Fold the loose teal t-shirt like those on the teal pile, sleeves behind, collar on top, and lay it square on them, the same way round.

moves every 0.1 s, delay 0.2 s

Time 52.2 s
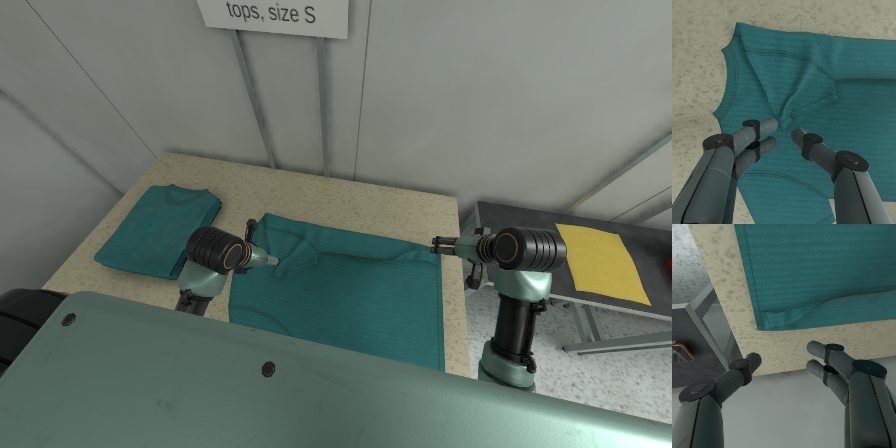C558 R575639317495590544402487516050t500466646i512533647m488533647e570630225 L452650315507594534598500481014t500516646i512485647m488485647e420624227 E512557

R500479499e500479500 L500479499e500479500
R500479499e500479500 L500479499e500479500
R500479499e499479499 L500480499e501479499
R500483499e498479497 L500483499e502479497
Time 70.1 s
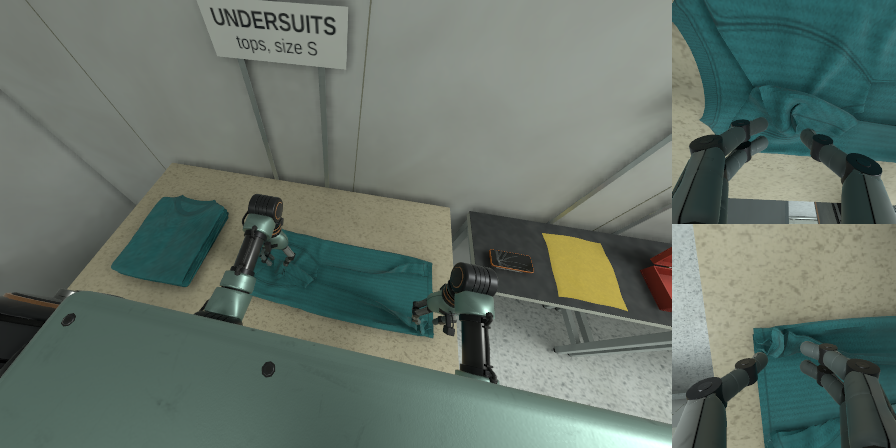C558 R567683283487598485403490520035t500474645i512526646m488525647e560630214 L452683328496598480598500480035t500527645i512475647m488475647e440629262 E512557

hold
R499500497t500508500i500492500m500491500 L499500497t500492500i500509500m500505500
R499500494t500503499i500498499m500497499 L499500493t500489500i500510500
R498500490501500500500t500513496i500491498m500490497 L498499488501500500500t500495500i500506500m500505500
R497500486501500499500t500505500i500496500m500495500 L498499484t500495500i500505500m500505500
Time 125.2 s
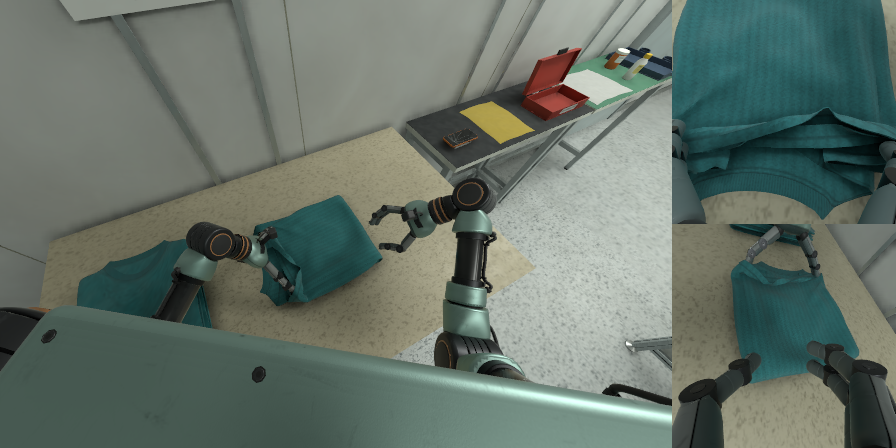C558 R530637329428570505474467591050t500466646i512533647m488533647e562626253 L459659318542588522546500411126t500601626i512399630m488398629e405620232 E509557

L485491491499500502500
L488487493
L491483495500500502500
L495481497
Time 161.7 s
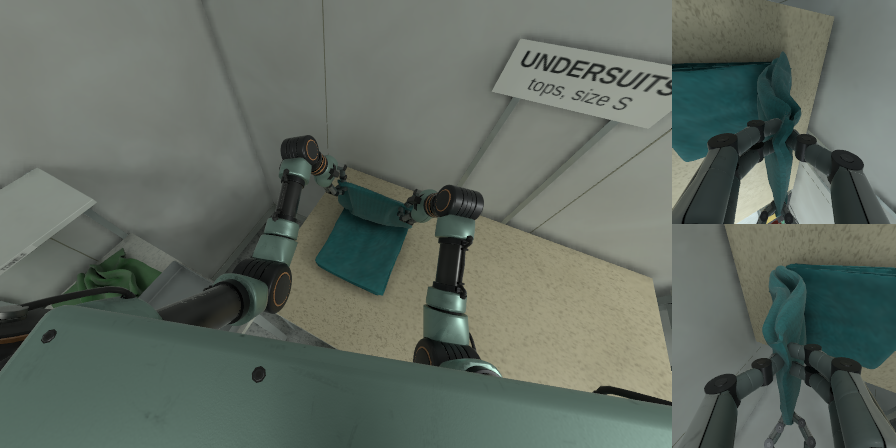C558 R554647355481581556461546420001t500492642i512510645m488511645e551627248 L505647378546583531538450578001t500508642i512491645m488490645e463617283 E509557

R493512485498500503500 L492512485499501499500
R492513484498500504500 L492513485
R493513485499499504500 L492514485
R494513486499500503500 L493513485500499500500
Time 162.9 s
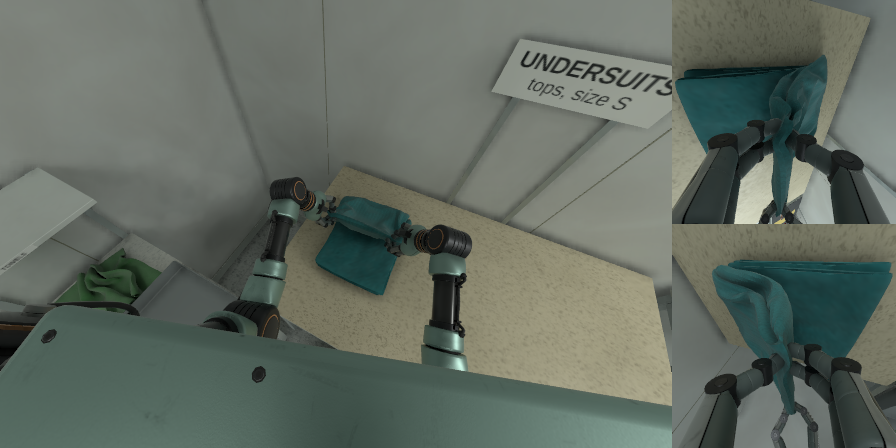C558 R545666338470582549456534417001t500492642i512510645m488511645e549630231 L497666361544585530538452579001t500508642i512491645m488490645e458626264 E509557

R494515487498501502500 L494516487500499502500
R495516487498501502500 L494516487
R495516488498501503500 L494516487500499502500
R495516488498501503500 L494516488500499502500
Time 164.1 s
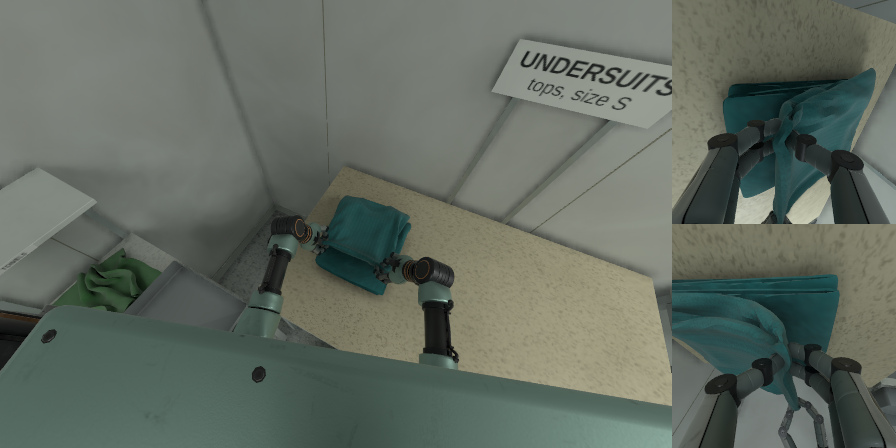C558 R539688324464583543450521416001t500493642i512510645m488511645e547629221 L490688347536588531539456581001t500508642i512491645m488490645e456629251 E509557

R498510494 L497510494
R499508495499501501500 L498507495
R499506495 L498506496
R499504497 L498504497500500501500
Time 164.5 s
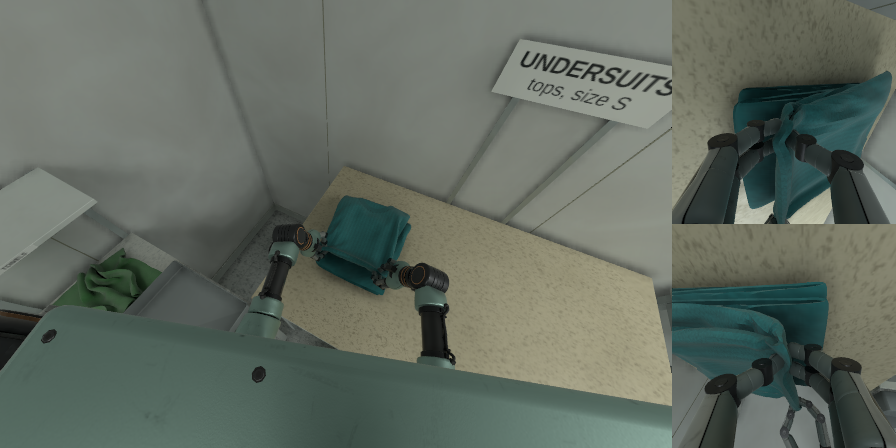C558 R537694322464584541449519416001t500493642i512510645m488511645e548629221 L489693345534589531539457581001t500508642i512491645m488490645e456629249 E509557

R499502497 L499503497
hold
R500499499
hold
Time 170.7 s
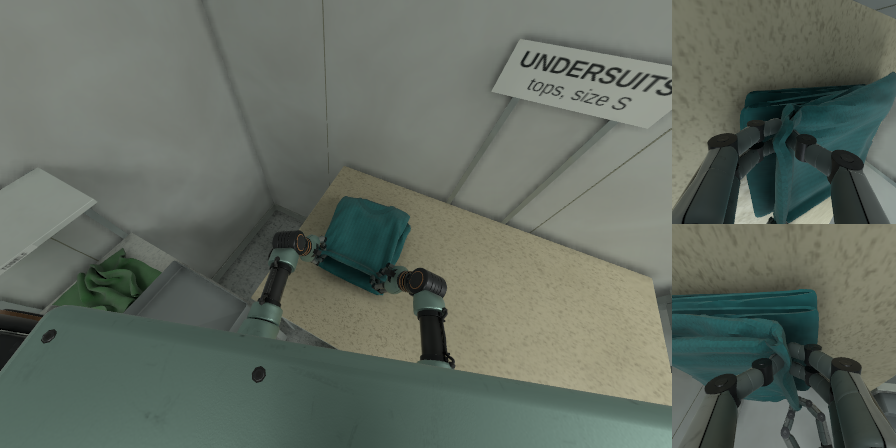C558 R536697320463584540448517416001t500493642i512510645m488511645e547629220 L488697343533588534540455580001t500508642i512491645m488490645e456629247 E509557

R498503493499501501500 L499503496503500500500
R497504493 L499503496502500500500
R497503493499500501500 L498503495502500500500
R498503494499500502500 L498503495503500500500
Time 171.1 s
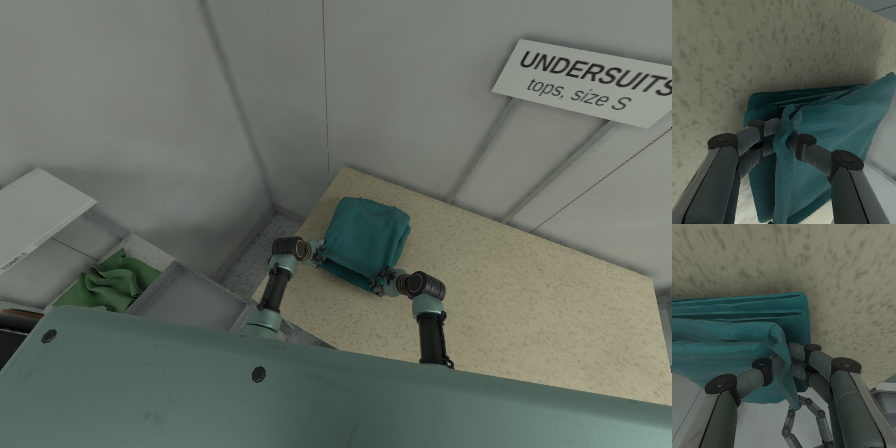C558 R535698317462584539446515417001t500493642i512510645m488511645e547629218 L488698342533587537540451578001t500508642i512490645m488490645e456630244 E509557

R498503494 L498503495503500500500
R498504493 L499503495502500500500
R498503493499501501500 L499503496502500500500
R498503494 L499502497
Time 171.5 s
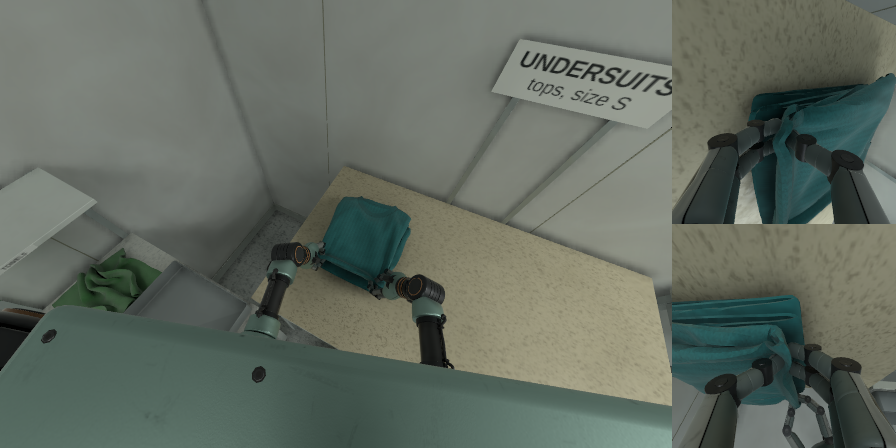C558 R534700316461583539446514417001t500493642i512510645m488511645e547629217 L487700340533585540540448576001t500508642i512490645m488490645e455630241 E509557

L499502498501500500500
L499501498
hold
hold
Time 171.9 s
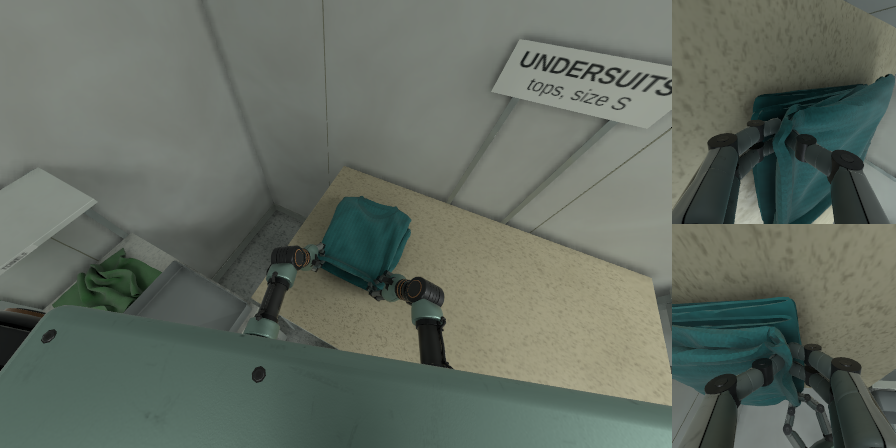C558 R534700315461583539445513417001t500493642i512510645m488511645e547629217 L487700340533585542540447575001t500508642i512490645m488490645e455630240 E509557

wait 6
R499502496t500518490i500483492m500483492 L499499498t500481490i500516492m500517492
R499501494t500516492i500484493m500484493 L498499497t500483491i500515493m500515493
R499501493t500511495i500489495m500488495 L497499496t500488495i500511495m500511495
R499500494t500499501i500499499m500498499 Lt500501500i500501499m500501499
R499500494t500491503i500506501m500505501 L498498497t500509503i500494501m500495501
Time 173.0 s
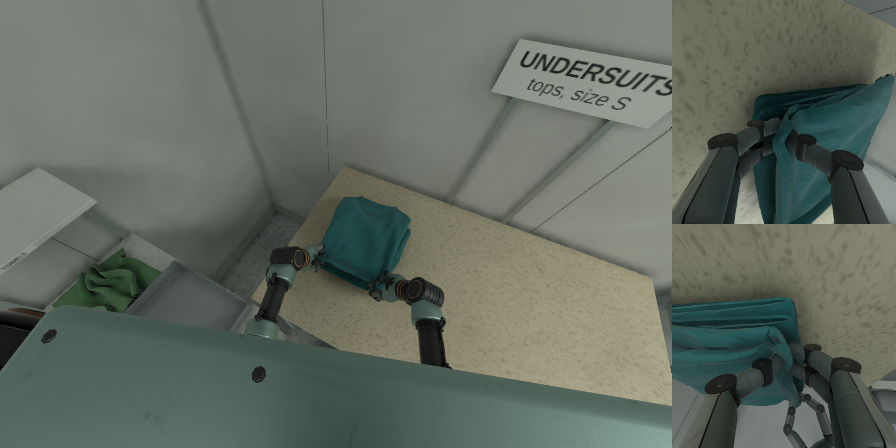C558 R534700314461583539445513417001t500493642i512510646m488511646e546629215 L487700339533585542540447575001t500508642i512490646m488489646e454630239 E509557

R500500495t500489503i500507501m500507501 L498498497t500510503i500493501m500494501
R500499496t500487502i500509501m500510501 L498498497t500513503i500490501m500491501
R500498497i500505500m500505500 L498498498m500494500
R499498497t500488501i500506500m500506500 L498498498t500507500i500488500m500494500
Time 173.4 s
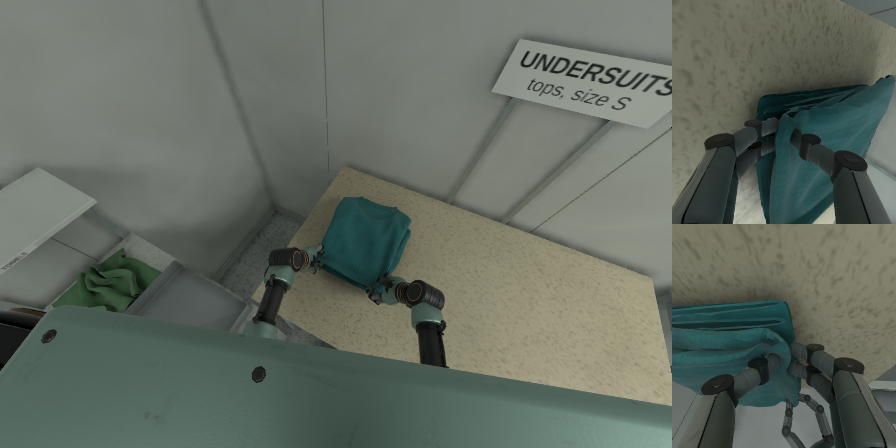C558 R534700313461584539445513417014t500484645i512516646m488516646e546628214 L486700339533585542540448575014t500516645i512486646m488485647e454630238 E509557

R499498497t500491500 L498498497t500502500m500497500
R500498496t500490500i500506500m500505500 L498498497t500503499i500492500m500495500
R500498496t500492500i500505500m500505500 L498498497t500503500i500498500m500496500
R500498496t500492500i500506500m500506500 L498498497t500505500i500498501m500494500
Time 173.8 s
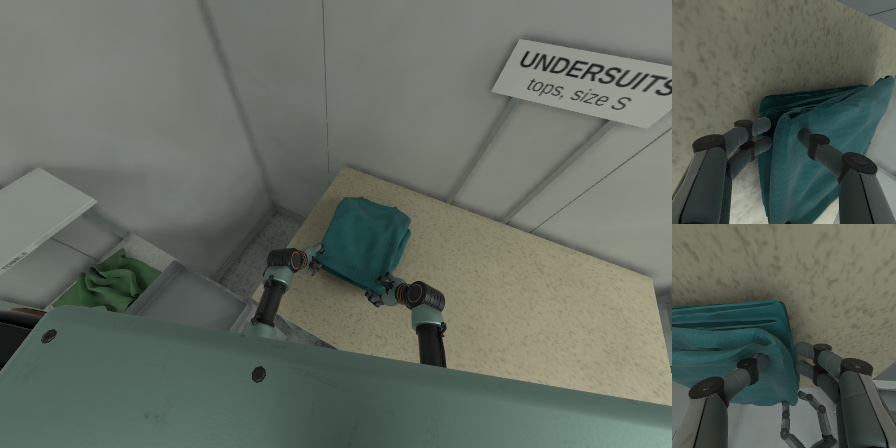C558 R534699311461584538445512417033t500472646i512522647m488522647e546628213 L485699338533585541540448575030t500524646i512475646m488478647e454630237 E509557

R499498496t500492499i500506500m500506500 L498498497t500504500i500499500
R500498496i500505500m500505500 L498498497t500506500i500496500m500494500
R500498497 L498498497
Rt500499500m500502500
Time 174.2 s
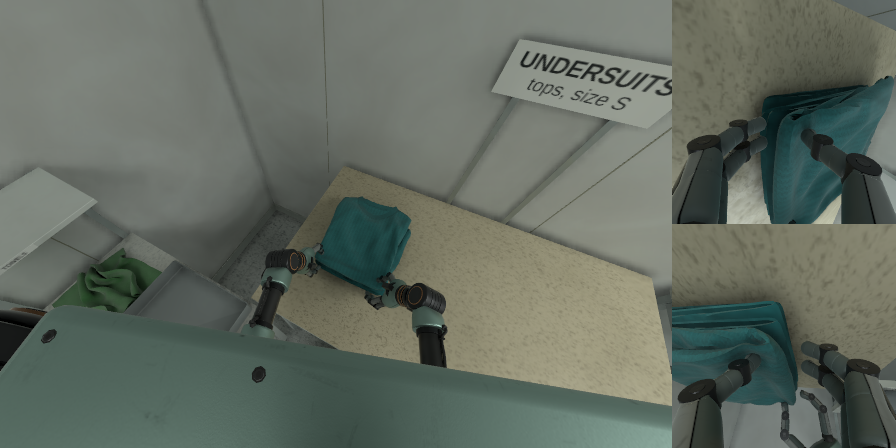C558 R534699310461584539445513417050t500463645i512529647m488529647e545628212 L484699337533585541540448575040t500529646i512472647m488472647e453630236 E509557

R500499498t500501500
Rt500503501
R500499499t500504501
Rt500504501
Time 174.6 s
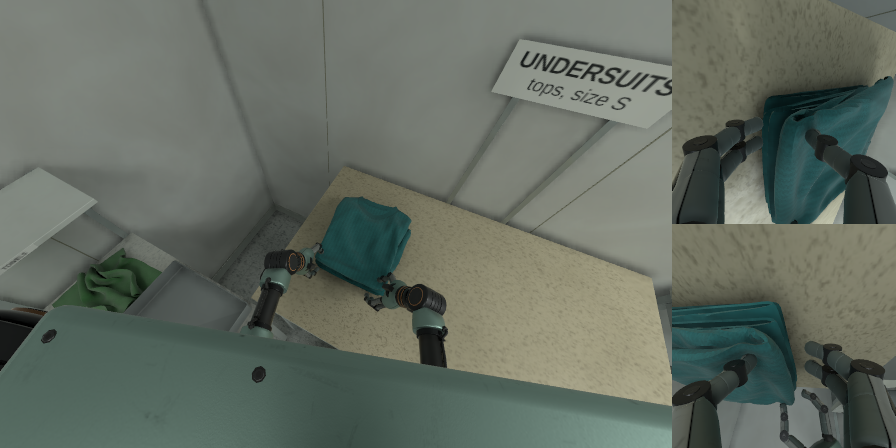C558 R534699310461584538445512417051t500462645i512531647m488531647e545628211 L484699336533585541540448575046t500532646i512469647m488469647e453630236 E509557

Rt500504500
hold
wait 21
R501497498t500498500i500503500m500503500 L499496500t500502500i500498500m500498500
R503494497t500490500i500511500m500511500 L498492501498501500500t500511500i500489500m500489500
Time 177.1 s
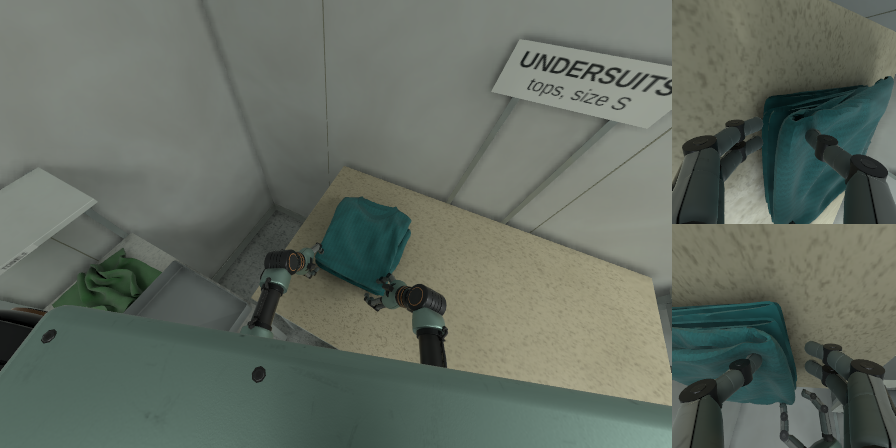C558 R534698310461584538445513417047t500467645i512531647m488531647e545628211 L484699336533585541540448575046t500532646i512469647m488469647e453630236 E509557

R506489496499500499500t500481500i500519500m500519500 L495487502497501501500t500519500i500481500m500481500
R508485496498500499500t500473499i500524500m500524500 L494482504496501501500t500523500i500476500m500476500
R510481495498500499500t500482500m500518500 L492477506494502500500
R512478495498500499500 L491473509493502500500
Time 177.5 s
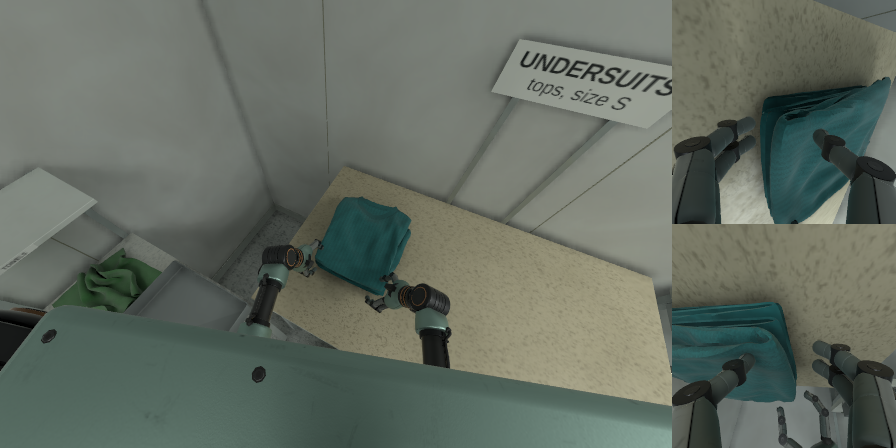C558 R536693308462585537446512417087t500446646i512550647m488551647e546627210 L482693338533587537541452577085t500552646i512449647m488450647e452630238 E509557

R514475496497500499500t500499500 L491471513492502500500
R514475497497500499500 L492472514492502501500
R513474499498500499500 L493472517492502501500
R513474501498500499500 L494474518492502500500
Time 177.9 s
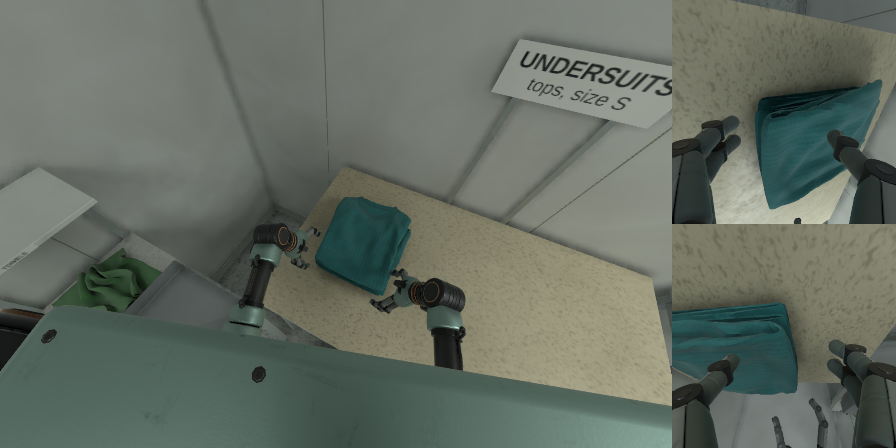C558 R542683307463587534446509417097t500442646i512557647m488557647e550628209 L478681343533591526544461581097t500557646i512443647m488443647e448630248 E509557

R514473503497500499500 L494473520492502500500
R513473504497499499500 L495474520492502501500
R512474505497499499500 L497474522493502501500
R512474507498500499500 L497475522493502500500
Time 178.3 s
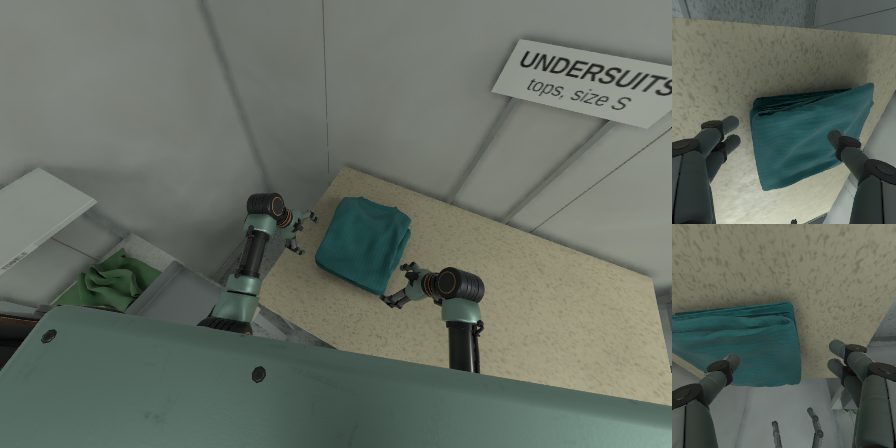C558 R547674308464588531446507416097t500443645i512557647m488557647e556629212 L476672351533593515546470583097t500557646i512443647m488443647e445628264 E509557

R512474508498500499500 L497476522492502500500
R511474508497500499500 L498475522492502501500
R511475509497500499500 L499475523492502501500
R510475510498500499500 L499476523493502500500
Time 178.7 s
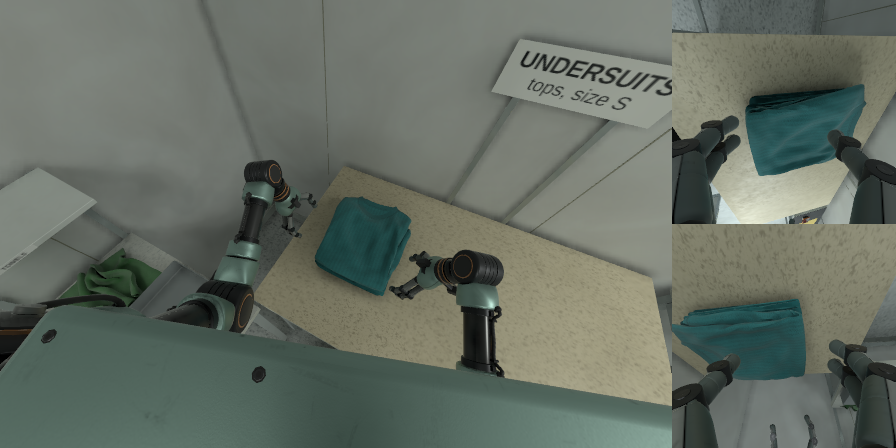C558 R553661312466590527446504416097t500443645i512557647m488557647e563630219 L475660361533594502549481585097t500557646i512443647m488443647e445621281 E509557

R510475511498500499500 L499476523493502500500
R509475512497500499500 L499477522493502501500
R509475512497500499500 L500476522493502501500
R508477512498500499500 L500478521493502500500
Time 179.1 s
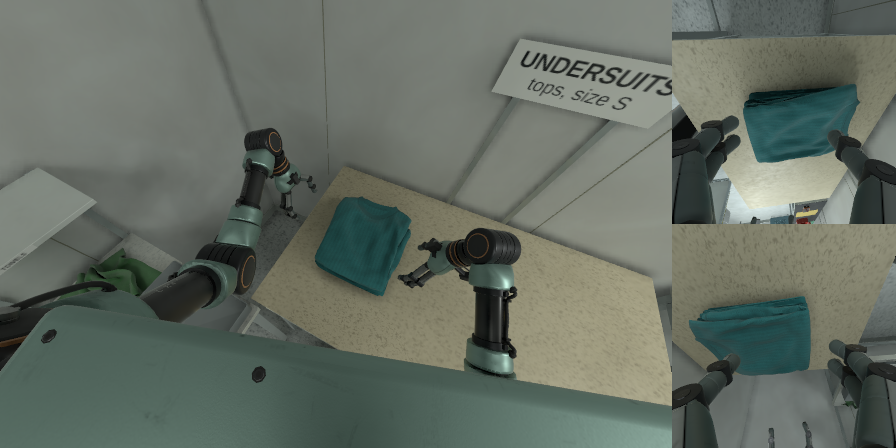C558 R557652316467591524446503416097t500443645i512557647m488557647e569630229 L474652370532594492551490585097t500557646i512443647m488443647e446610297 E509557

R508480510498500499500 L500480518494501500500
R506484507 L500484514495501501500
R504487505499500500500 L500488509497501501500
R502491503 L500491505498501500500
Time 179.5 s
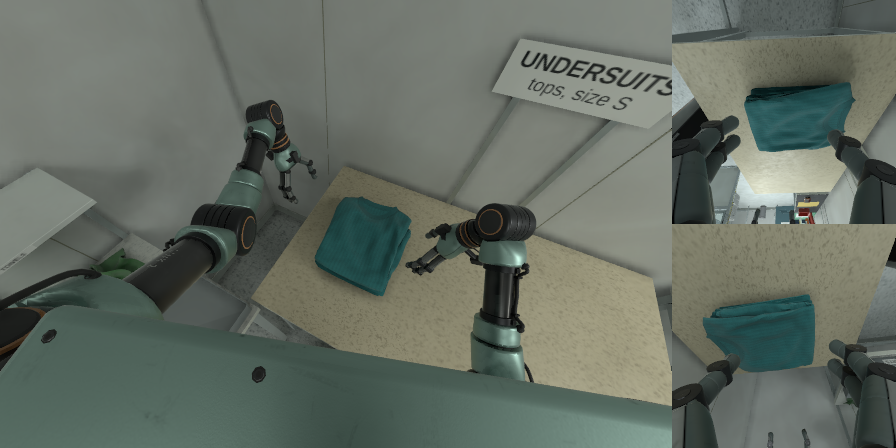C558 R560644320468592521446501416097t500443645i512557647m488557647e573629238 L474644378532593482553498585097t500557646i512443647m488443647e448596309 E509557

R501496500
hold
hold
hold
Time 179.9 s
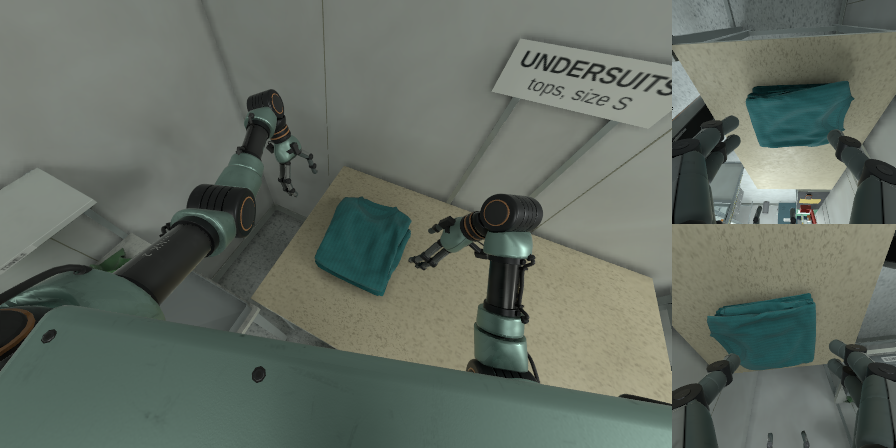C558 R561642322468593520446500416097t500443645i512557647m488557647e574628241 L474642380532593480554500584097t500557646i512443647m488443647e448591312 E509557

B501500500
B508496500
L500499499 B520491500
B534485500
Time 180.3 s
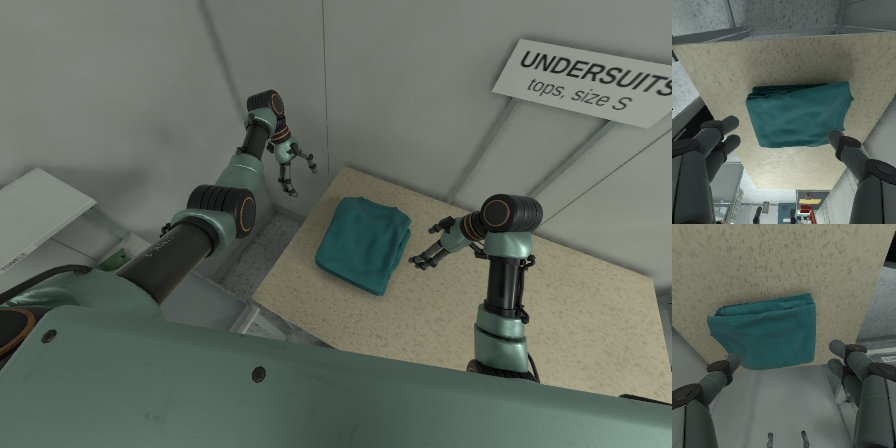C558 R561642322468593521446500416097t500443645i512557647m488557647e574628242 L474642380532593480554500584097t500557646i512443647m488443647e449591313 E509557

R504502505499500500500 B543481500
B547478500
B545479500
B536484500
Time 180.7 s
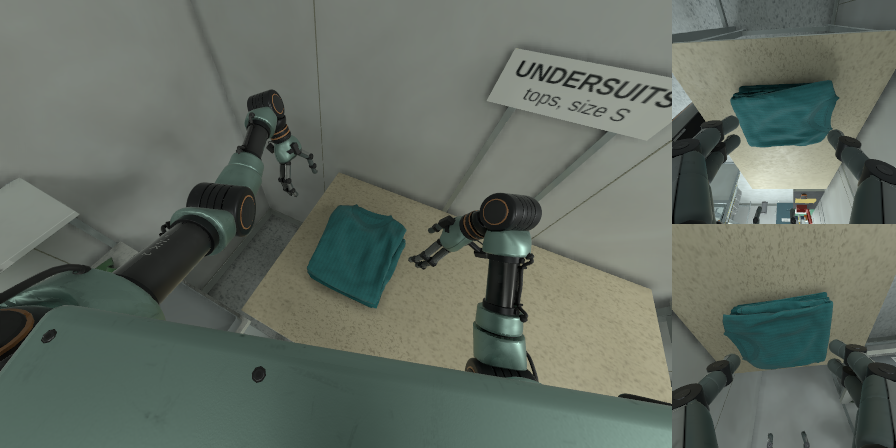C558 R561642322469593520446500416097t500443645i512557647m488557647e574628242 L474642380532593480554500584097t500557646i512443647m488443647e449590313 E509557

B523490500
hold
hold
hold
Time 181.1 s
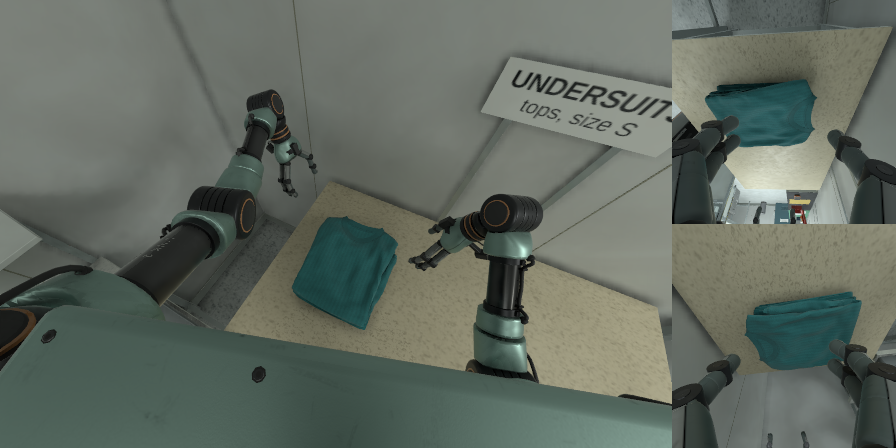C558 R560642320468593520446499416097t500443645i512557647m488557647e572628238 L473642378531593479554501584097t500557646i512443647m488443647e446592308 E508557

hold
hold
hold
hold
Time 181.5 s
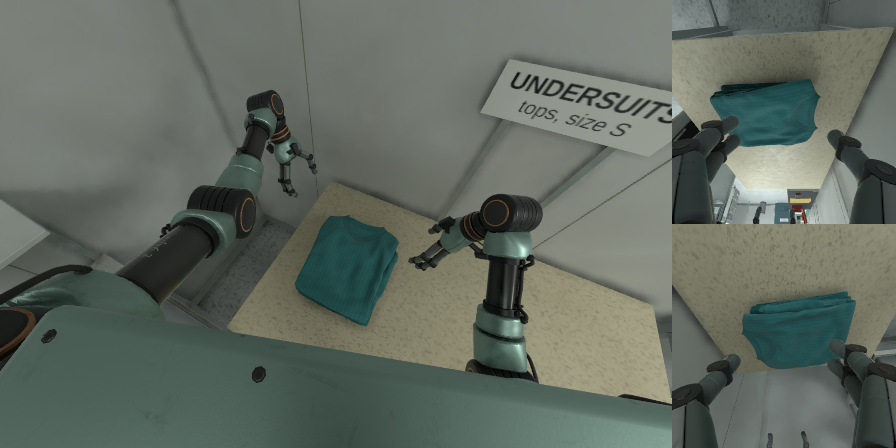C558 R561642322469593520446500416097t500443645i512557647m488557647e574628242 L474642380532593480554500584097t500557646i512443647m488443647e449591313 E509557

hold
hold
hold
hold
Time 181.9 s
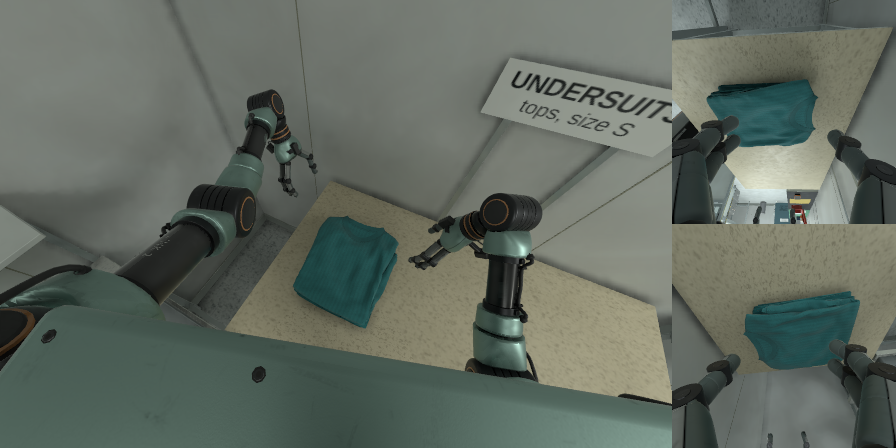C558 R560642321469593520446500416097t500443645i512557647m488557647e573628241 L474642379531593480554500584097t500557646i512443647m488443647e448591311 E509557

R500501500 L500501500
R501505501e500505502 L501505500e501502502
R500510500e500511502 L500509499e501509501
R500514499e500516502 L500514498e500515501
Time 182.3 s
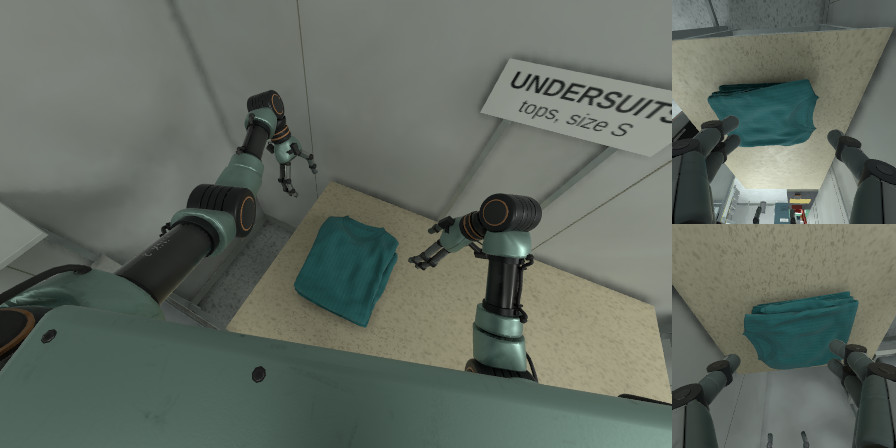C558 R561642322469593520446500416097t500443645i512557647m488557647e573628241 L474642380532593480554500584097t500557646i512443647m488443647e448591312 E509557

R499518498e500519501 L500518498e500517501
R500524498e499521500 L500524497e501519501
R500524499e499521499 L500524498e500518501
R500522499e499521501 L500522499e500518502
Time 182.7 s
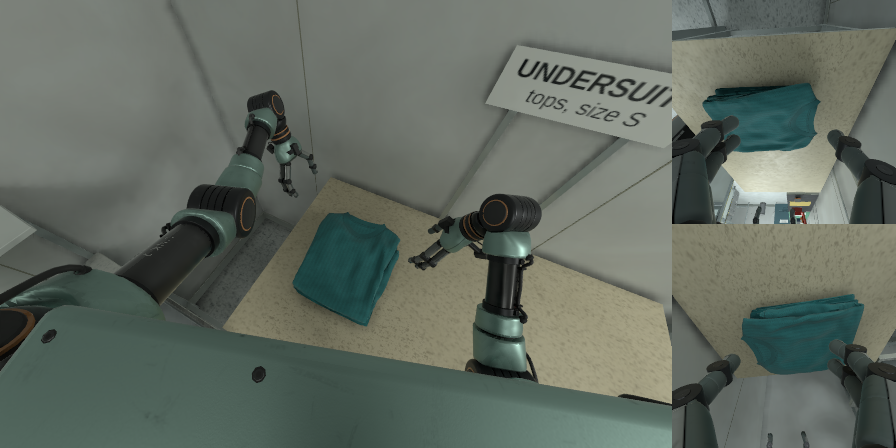C558 R561643322469593520446500416097t500443645i512557647m488557647e573627241 L474643380532593480554500584097t500557646i512443647m488443647e448590312 E509557

R500521499e499521501 L500520499e500518502
R500520499e500521502 L499519498e500518501
R500519499e500520502 L499519498e500518501
R500519499e500520502 L499520498e500518502
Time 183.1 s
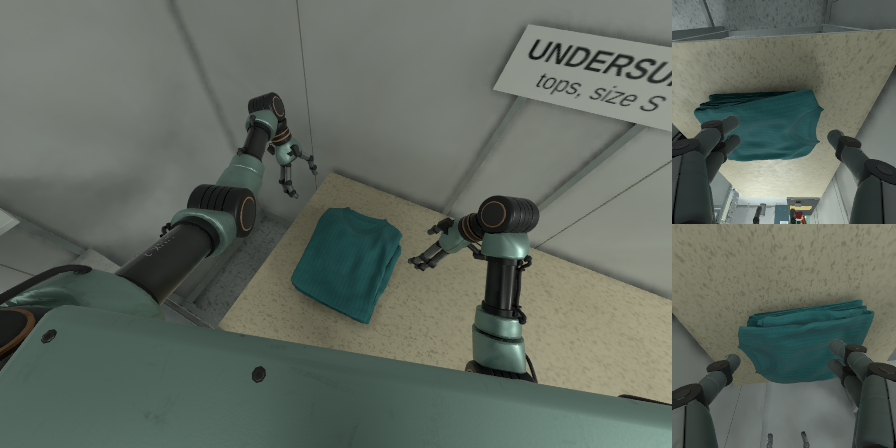C558 R561644322469593520446500416097t500443645i512557647m488557647e573627240 L474644380531593480554500584097t500557646i512443647m488443647e448590312 E509557

R500520499e500521502 L500520498e501518502
R500519499e500521502 L500518499e501518502
R500519499e500521502 L500518499e501518502
R499521499e499521501 L500520498e500519501
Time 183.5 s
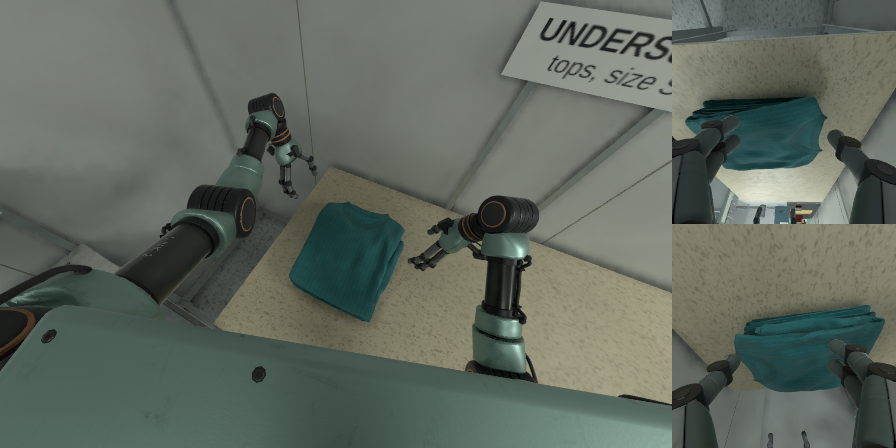C558 R561644322469593520446500416097t500443645i512557647m488557647e573628241 L474644380532593480554500584097t500557646i512443647m488443647e448591312 E509557

R499519499e499520501 L500519498e500518501
R500519498e500520502 L500519499e500517502
R500519498e501521502 L500519499e500518502
R500521499e500521502 L500520498e500519501
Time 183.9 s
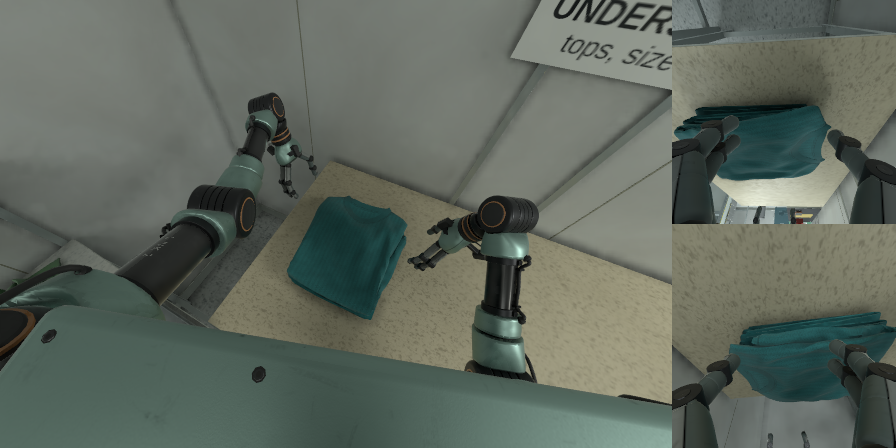C558 R561644322469593520446500416097t500443645i512557647m488557647e573628241 L474644380532593480554500584097t500557646i512443647m488443647e448591312 E509557

R500520499e500520502 L500520498e500519501
R500520499e500520502 L500520498e500518501
R500519499e500520502 L500519499e500518502
R500519499e500521502 L499519499e500518502
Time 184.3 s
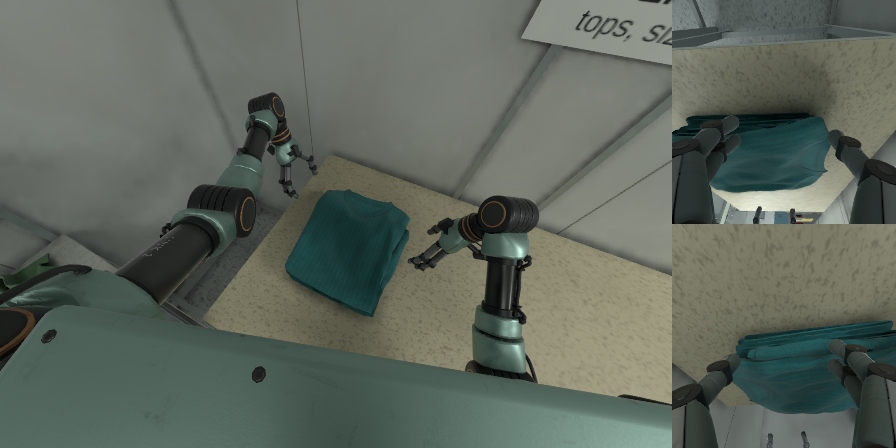C558 R561644322469593520446500416097t500443645i512557647m488557647e573628241 L474644380532593480554500584097t500557646i512443647m488443647e448591312 E509557

R500517499e500521503 L499517498e500519501
R500513499e501520505 L500513498e500518501
R500508499e500514504 L500508498e500512501
R500503499 L500502499
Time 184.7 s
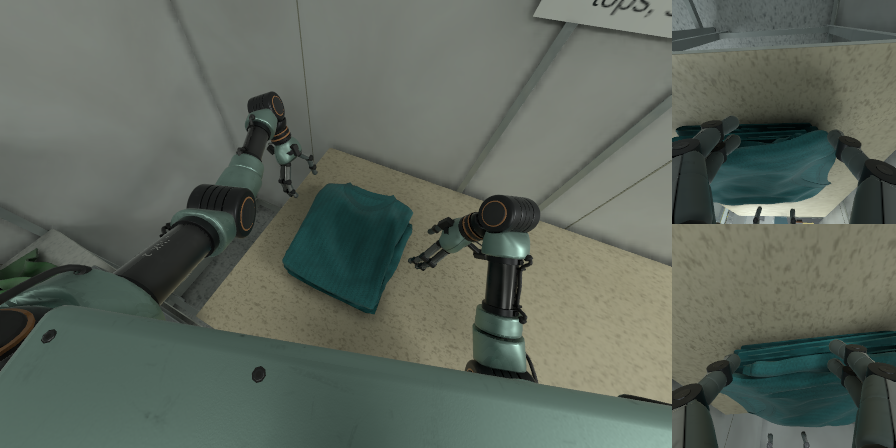C558 R561642322469593520446500416097t500443645i512557647m488557647e573627241 L474642380532593480554500584097t500557646i512443647m488443647e448590312 E509557

hold
hold
hold
hold
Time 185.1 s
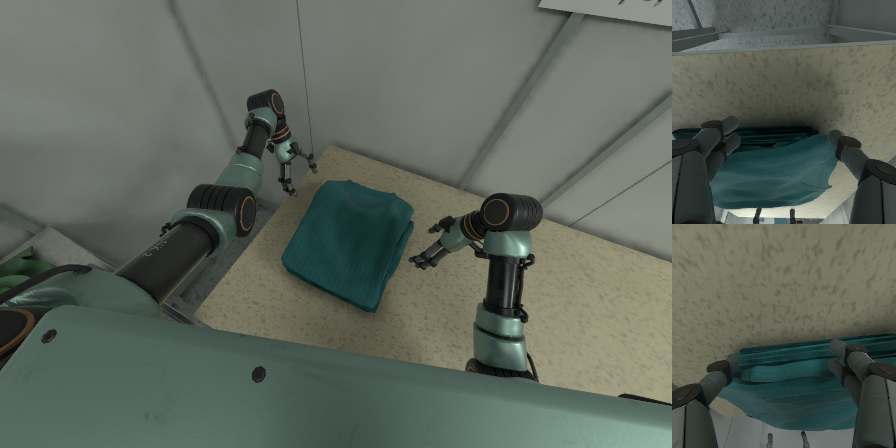C558 R561642322469593520446500416097t500443645i512557647m488557647e573628242 L474642380532593480554500584097t500557646i512443647m488443647e448591312 E509557

R498502501500498500500 L501502498
R497505502500496500500 L502505497
R495508503500494500500 L503508495
R494510503500492500500 L504510495
R494510503500492500500 L504511495
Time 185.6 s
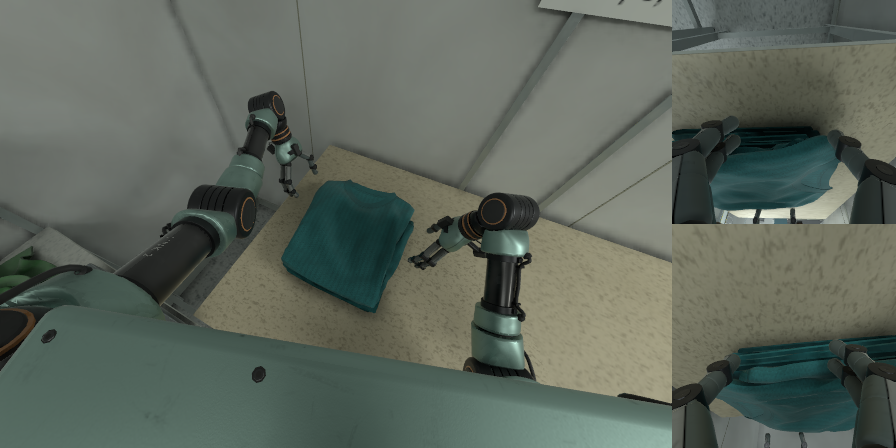C558 R560644323468593519449500414097t500443645i512557647m488557647e572628242 L475644379531593480554500584097t500557646i512443647m488443647e449592311 E509557

R494510503500492500500 L504512495
R495509503501493500500 L503509495
R496506503501495500500 L503506496
R497503502 L504503497
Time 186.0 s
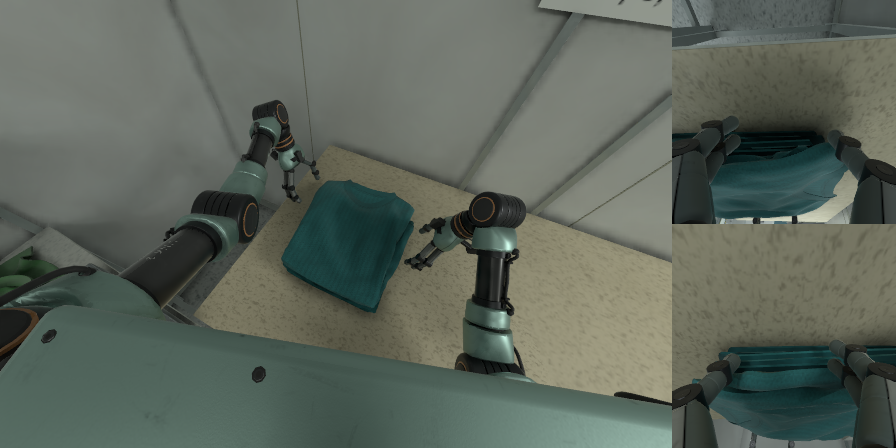C558 R557648324466593515460500408097t500443645i512557647m488557647e568628244 L477649378531593480554500584097t500557646i512443647m488443647e450594310 E509557

R496500501500499500500 L504501496
R496499501 L504499496
R496499501 L504499496
R496499501 L504499497
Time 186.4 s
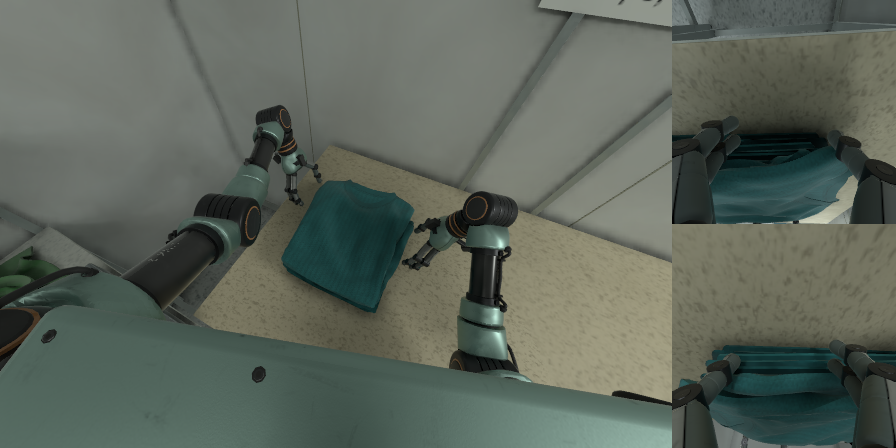C558 R555650326465593514463500407097t500443645i512557647m488557647e566628245 L479650377532593480554500584097t500557646i512443647m488443647e450595309 E509557

R496500501 L504499497
R496500501 L504498497
R496499501 L504499496
R495499501 L504499496
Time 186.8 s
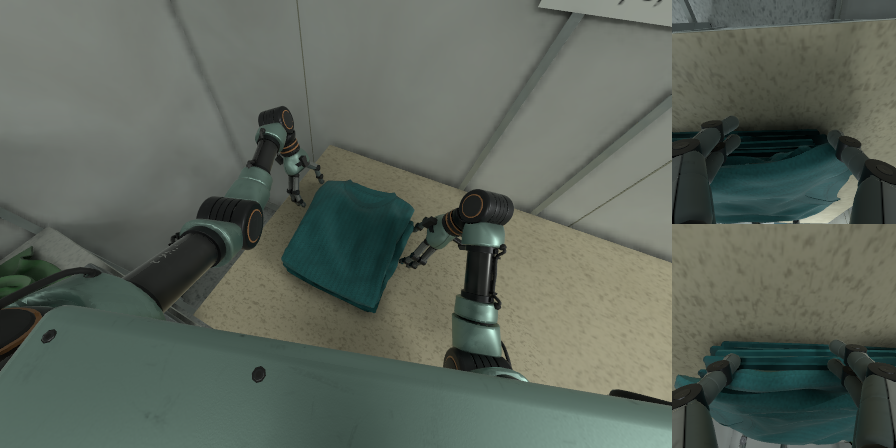C558 R554650326465593514463500407097t500443645i512557647m488557647e564628246 L480650376532593480554500584097t500557646i512443647m488443647e451596308 E509557

R495499501 L503499496
R496499501 L503499497
R496499501 L504499497
R496499501 L505499497
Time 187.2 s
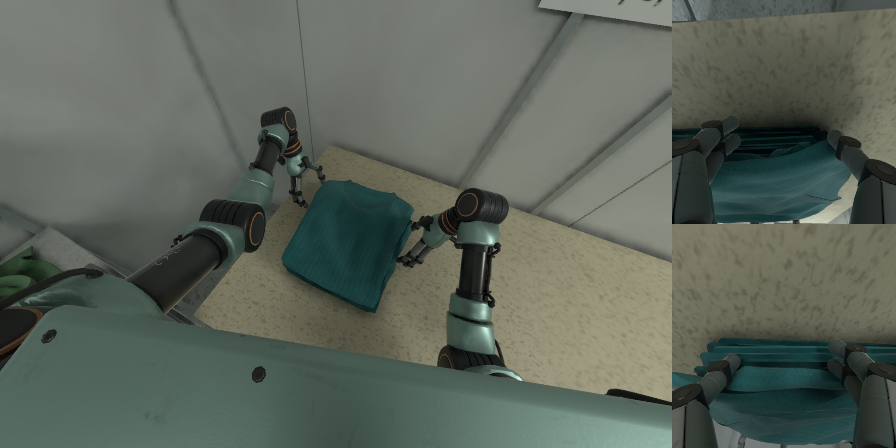C558 R552650327465593514463500407097t500443645i512557647m488557647e561628247 L482650375532593480554500584097t500557646i512443647m488443647e452597308 E509557

R495499501 L504499496
L502499497
Rt500499500
hold
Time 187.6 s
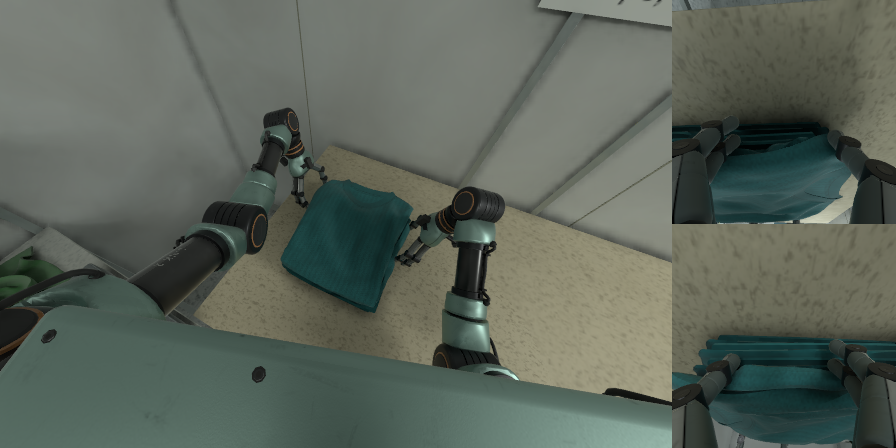C558 R550650328465593514463500407098t500442645i512557647m488557647e559628248 L484650374531593480554500584097t500557646i512443647m488443647e453598307 E509557

hold
R499500500 L501499498
L503498497
R498499500 L504498496
L504499496t500501500
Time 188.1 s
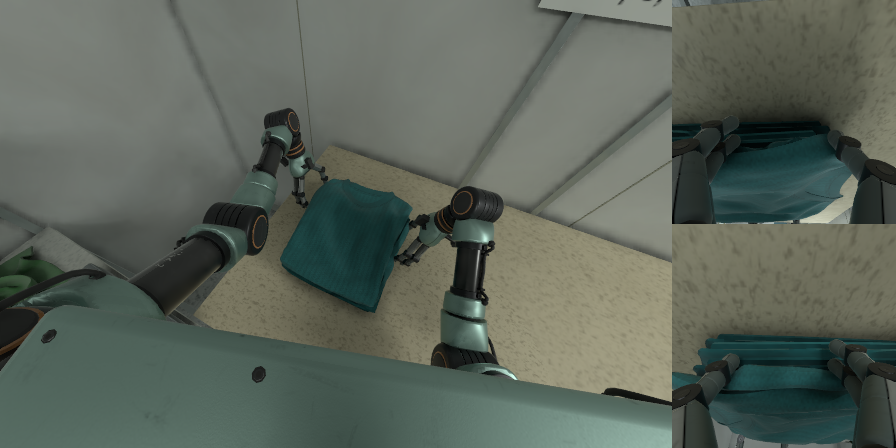C558 R550650328465593514463500407098t500442645i512557647m488557647e559628248 L484650374531593480554500584097t500557646i512443647m488443647e454598307 E509557

R498499500 L504499496
Rm500500499 L505499495
R497499501 L506499494
L507499494
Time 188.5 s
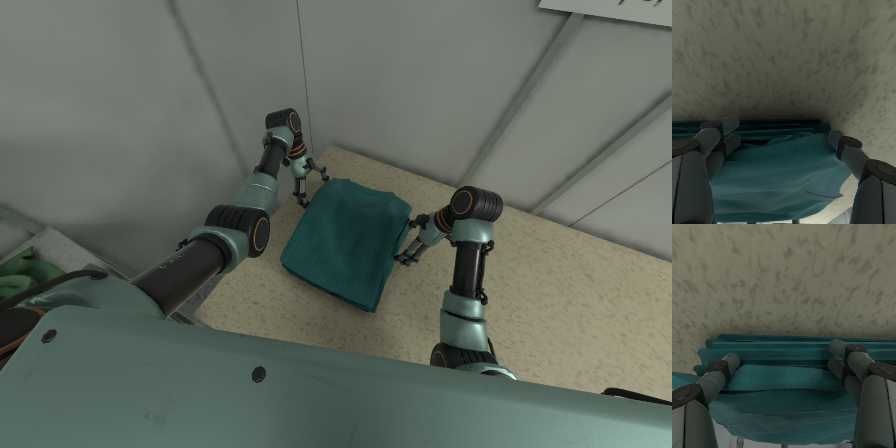C558 R550650328466593514463500407098t500442645i512557647m488557647e559628248 L485650373531593481553500585098t500558646i512443647m488443647e454599306 E509557

R496500501 L508500494t500499500
Rm500499500 L508500494
Lt500498500
Rm500499501 L505501495t500497500
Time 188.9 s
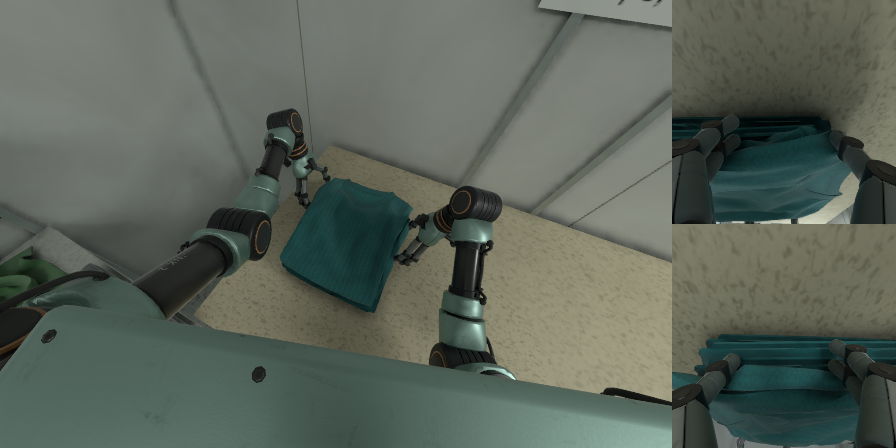C558 R550650328466593514462500408098t500442645i512557647m488557646e558628248 L486649373532593481552499585100t500560645i512443647m488443647e455600305 E509557

hold
Lt500494501
Lt500494501m500501500
Lt500494501
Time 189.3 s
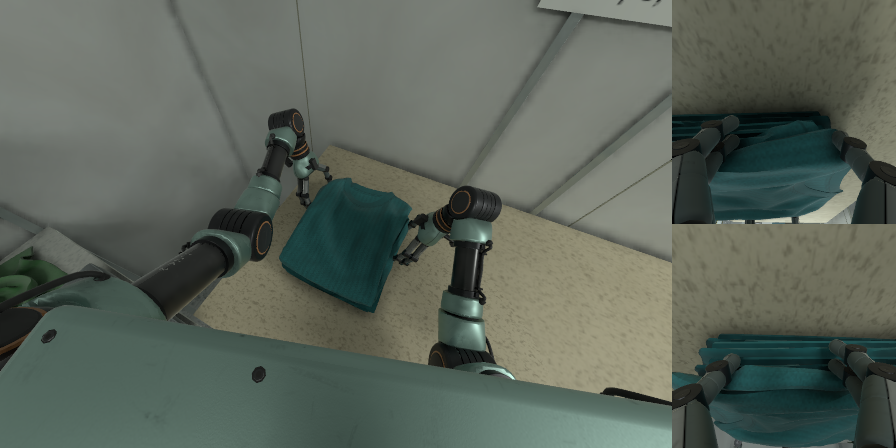C558 R550650328465593514463500407098t500443645i512557647m488558646e558627248 L487649372532593481554499584101t500561645i512443647m488442647e455600305 E509557

Lt500493501m500502500
Rm500498501
Lt500493502
Lt500493502m500503500
hold
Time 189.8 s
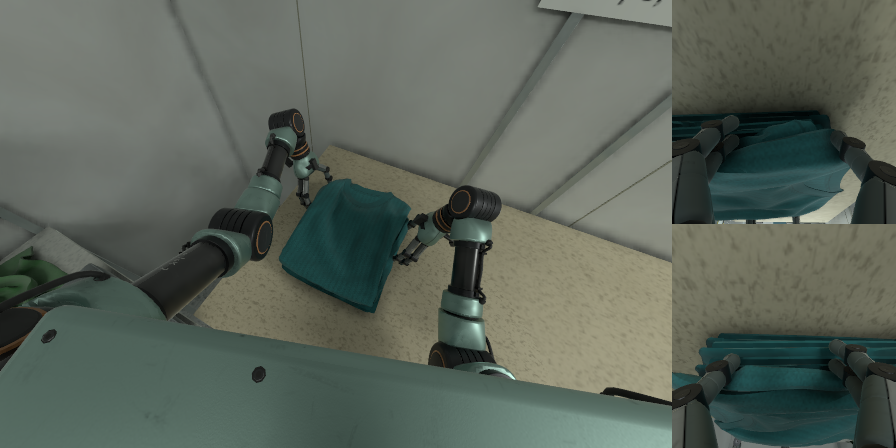C558 R549650328465593514463500407098t500442645i512557647m488558647e558627248 L487649372532593481554499584100t500559645i512443647m488442646e455600305 E509557

Rt500498500m500496500
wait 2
Rm500496501
Lt500495500
Rt500500501m500496501 Lt500496500m500502501
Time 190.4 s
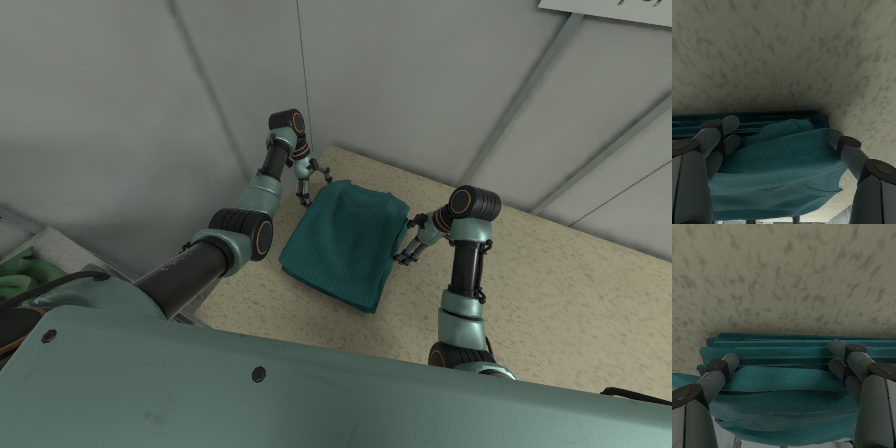C558 R549650328465593513464500407100t500441646i512557647m488558647e558627248 L488649372532593480554499584096t500556646i512443647m488443646e455600305 E509557

Rm500495501
Rt500501500
Lt500497500
Rt500503500i500498500m500497500 Lt500498500
Rt500507501i500495501m500494501
Rt500508501i500494501 Lt500499500m500501500
Rt500506500
Rt500502500i500498500m500496501
